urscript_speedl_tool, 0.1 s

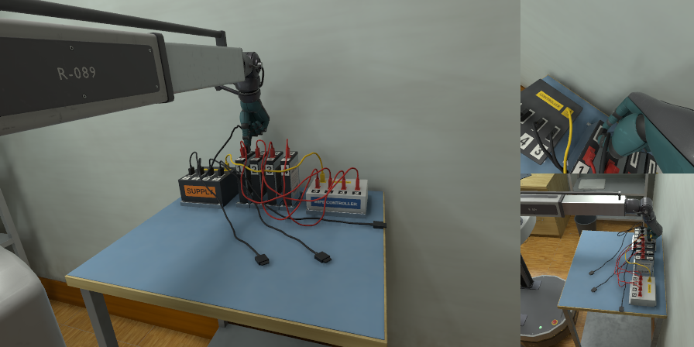R -58 204 937, -21 94 -26, 33 32 89, 0, tips 13 37 123, 16 62 122, 7 33 71, -8 28 64, -17 31 56. Base. Camera 386, -3 31 95, 100 9 0

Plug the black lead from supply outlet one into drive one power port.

speedl(in_tool([0.004, 0.003, 0.014, 0.04, 0.00, -0.08]), a=5)
rq_move(254)
set_thumb([0.000, 0.000, 0.000])
set_index([0.000, 0.000, 0.000])
set_middle([0.000, 0.000, 0.000])
set_ring([0.000, 0.000, 0.000])
set_little([0.000, 0.000, 0.000])
set_base([0.000, 0.000, 0.00])
